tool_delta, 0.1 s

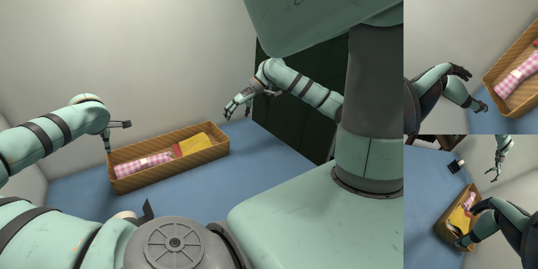R 104 404 713, -21 97 15, -91 -13 -38, 70, tips 13 -2 105, 18 81 105, 3 81 105. L -332 368 543, -15 98 12, 42 17 -89, 68, tips 13 1 105, 18 -80 105, 3 -80 105. Base. Camera 1370, -5 56 83, 100 8 0

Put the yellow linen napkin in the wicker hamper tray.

R515483487499501500499t500500500i500500500m500500500 L500500500500500500501t500500500i500500500m500500501 B500500500
